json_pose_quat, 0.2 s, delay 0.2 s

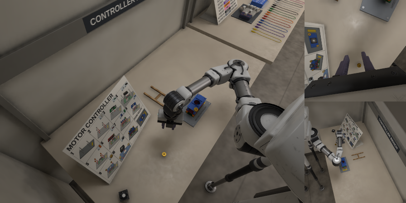R 524 88 112, 0 0 -100, -73 -68 0, 38. Base. Camera 291 412 900, 42 -38 -83, -64 -77 2
{"arm": {"position": [0.524, 0.088, 0.112], "rotation": [0.001, 0.916, -0.400, -0.001], "gripper": 0.038}, "base": [0.000, 0.000, 0.000]}

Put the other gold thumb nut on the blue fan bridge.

{"arm": {"position": [0.500, 0.136, 0.102], "rotation": [0.000, 0.968, -0.252, -0.001]}}
